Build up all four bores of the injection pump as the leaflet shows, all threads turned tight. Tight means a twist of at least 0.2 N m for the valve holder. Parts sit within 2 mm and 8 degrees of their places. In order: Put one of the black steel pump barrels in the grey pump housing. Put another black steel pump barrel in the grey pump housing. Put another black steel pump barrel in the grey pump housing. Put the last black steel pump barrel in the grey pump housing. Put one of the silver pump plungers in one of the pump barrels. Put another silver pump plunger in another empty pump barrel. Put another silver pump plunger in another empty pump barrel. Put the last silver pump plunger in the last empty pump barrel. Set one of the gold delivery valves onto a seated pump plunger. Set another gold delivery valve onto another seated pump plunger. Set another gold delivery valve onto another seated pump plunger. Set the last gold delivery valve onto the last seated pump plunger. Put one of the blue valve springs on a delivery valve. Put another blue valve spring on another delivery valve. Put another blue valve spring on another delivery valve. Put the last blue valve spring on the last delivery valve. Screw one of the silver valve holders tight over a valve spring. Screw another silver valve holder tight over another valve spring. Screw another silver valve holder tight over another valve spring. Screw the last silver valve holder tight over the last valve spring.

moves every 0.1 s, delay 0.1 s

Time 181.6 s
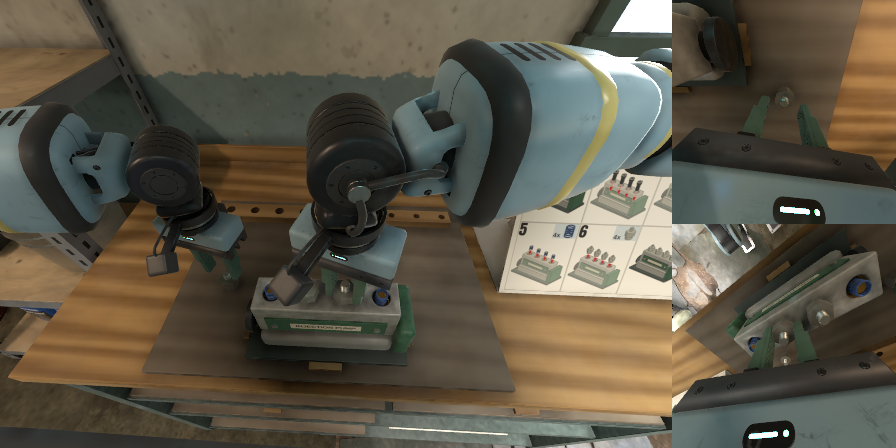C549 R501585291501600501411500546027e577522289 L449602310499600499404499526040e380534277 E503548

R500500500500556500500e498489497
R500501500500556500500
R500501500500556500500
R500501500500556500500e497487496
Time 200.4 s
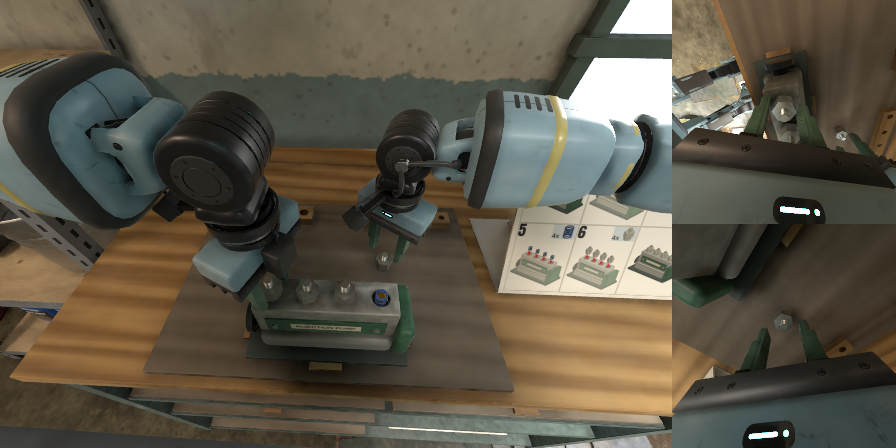C549 R521602321501600500421501561041e589536288 L476585291499600500535500594037e399529289 E503548

L500499500500444499500e500493499
L500500500500444499500
L500500500499444500500e500491498
L500501500499445500500
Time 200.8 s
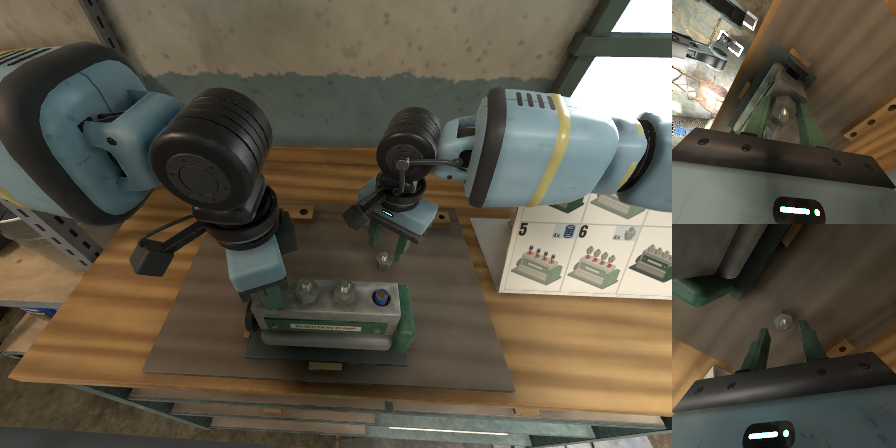C549 R521602321501600501421501561041e589536288 L476584291500600501445499583037e399525288 E503548

L500500500500445500500
L500500500500444500500e501491498
L500500500500444500500
L500499500500444500500
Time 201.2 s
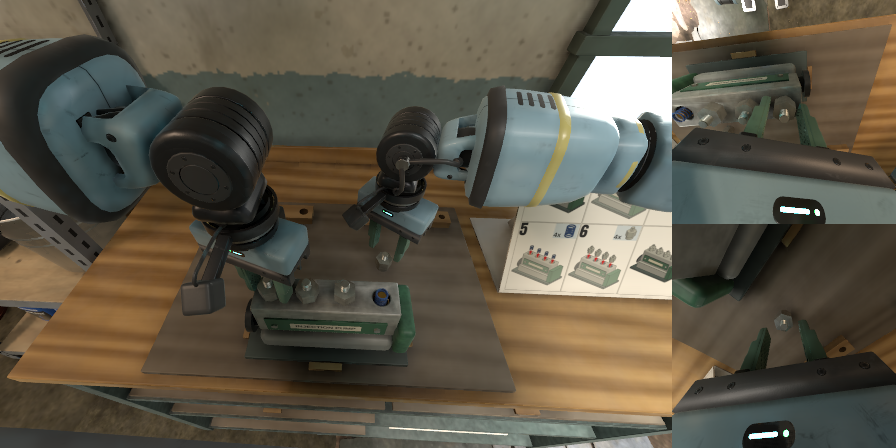C549 R521601321501600500421501561041e589536288 L476584291499600501403499525037e399522288 E503548

L500500500499446499500
L500500500500451499500e500491497
L500500500500460500500
L501500500500477500500
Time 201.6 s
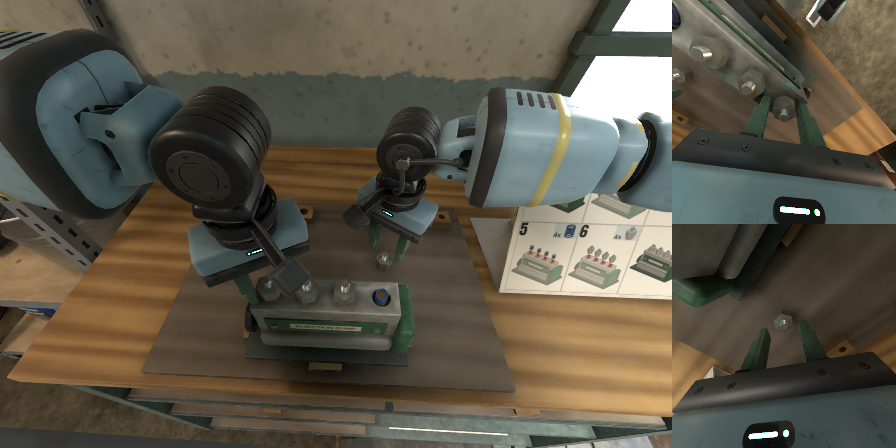C549 R521601321501600500421501561041e589536288 L476584291500600501414500449037e399519287 E503548

hold
L500500500500499500500
L499500500500500500462
hold
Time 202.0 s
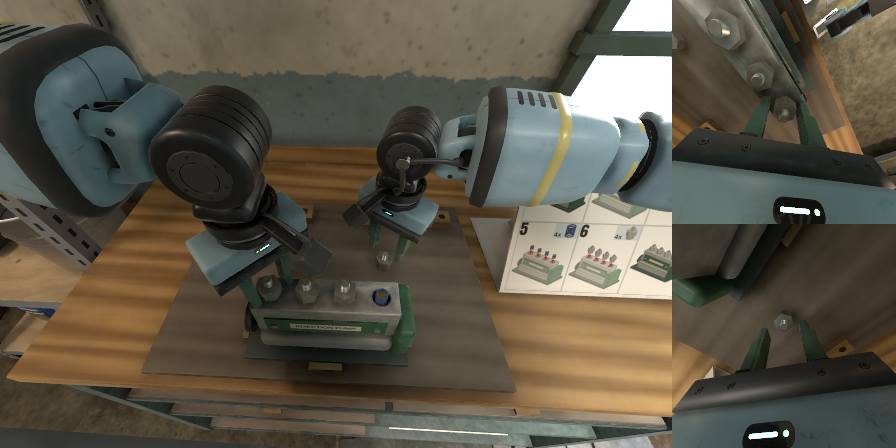C549 R521601321501600500421501561041e589536288 L476584291500600501427500432037e399518286 E503548

L500500500
hold
L500500500500504500500
L500500500500523500500
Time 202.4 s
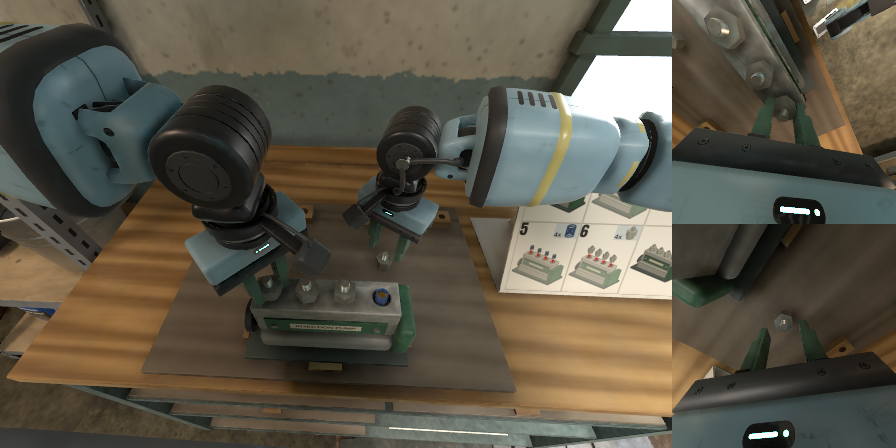C549 R521601321501600500421501561041e589536288 L476584291500600501427500432026e399518286 E503548

L500500500500544500500
L500500500500554500500e501507502
L500500500500556500500
L500500500501556500500
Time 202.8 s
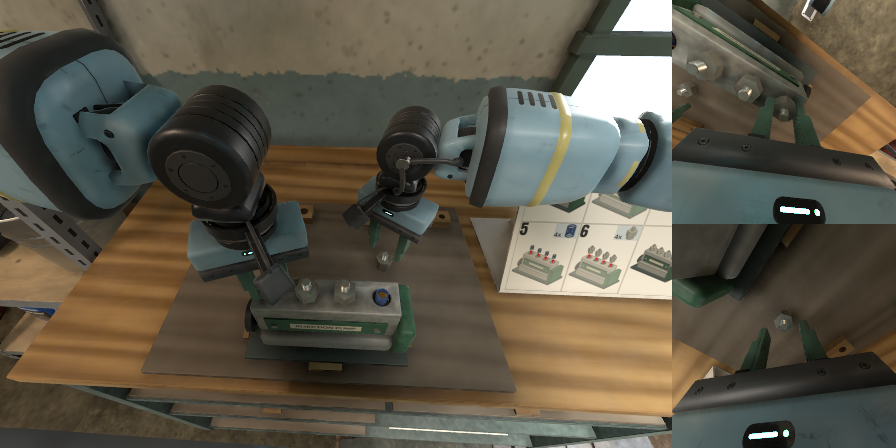C549 R521601321501600501421501561041e589536288 L476584291500600500400500491026e399522287 E503548

L500500500501556500500e500505501
L500500500501556500500
L500500500501555500500
L500500500501555500500
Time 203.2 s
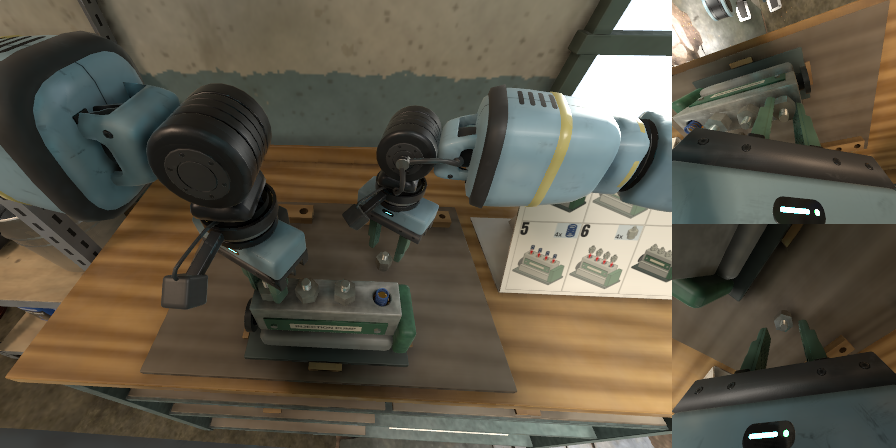C549 R521601321501600500421501561041e589536288 L476583291500600500420500560026e398524288 E503548

L500500500501556500500e501504501
L500500500501556500500
L501500500501556500500
L500500500501556500500
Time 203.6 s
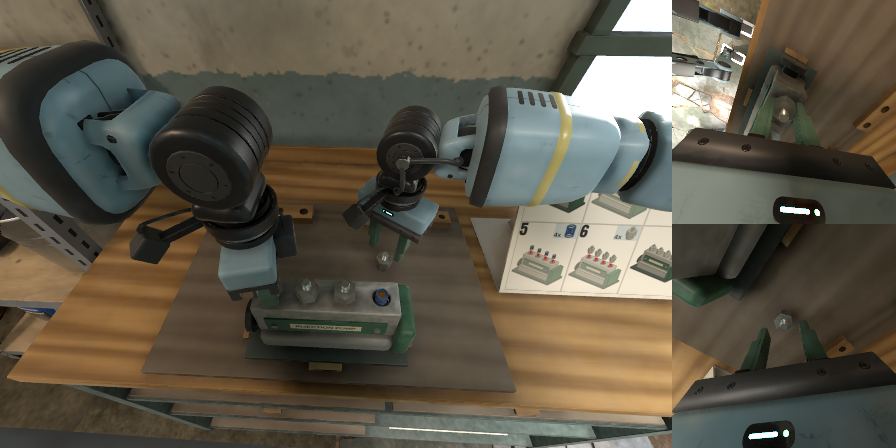C549 R521601321501600501421500561041e589536288 L476584291499600500490500599026e398527288 E503548

L500500500501556500500e500506501
L500500500501556500500
L500500500501556500500e501505501
L501500500501556500500
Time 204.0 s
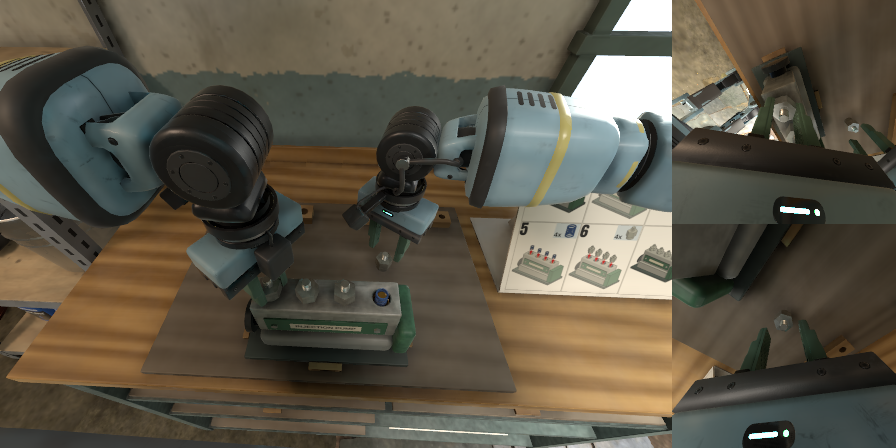C549 R521601321501600500421501561041e589536288 L476584291499600500567501574026e398530289 E503548

L501500500501556500500e500505501
L500500500501556499500
L500500500501556499500e499502499
L500500500501556500500
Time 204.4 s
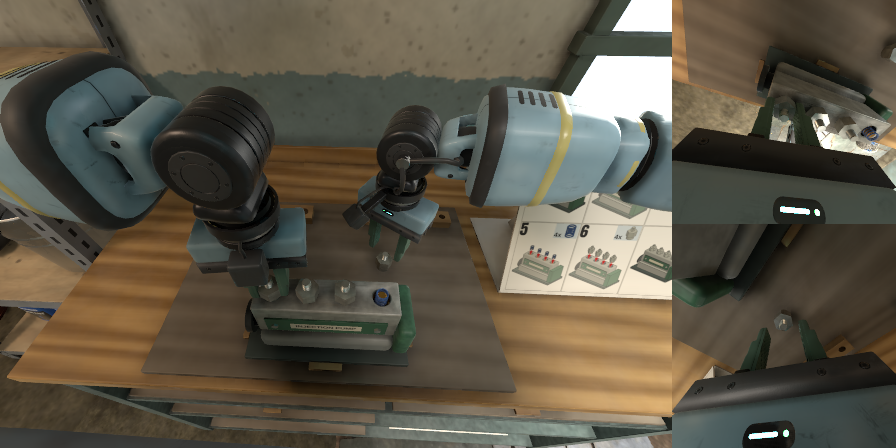C549 R521601321501600501421501561041e589536288 L476584291499600500600501500026e399533289 E503548

L500500500500556500500
L500500500500555500500
L500500500501554500500e498503500
L500500500501548500500
